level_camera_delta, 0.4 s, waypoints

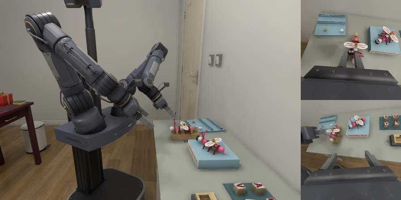R -11 243 615, 66 70 27, 24 14 -96, 89. L 121 298 838, 67 74 2, 4 -1 -100, 21. Base. Camera 442, 0 25 97, 100 0 0

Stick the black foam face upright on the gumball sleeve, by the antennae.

R500500500 L445526478503503457498 B500500500
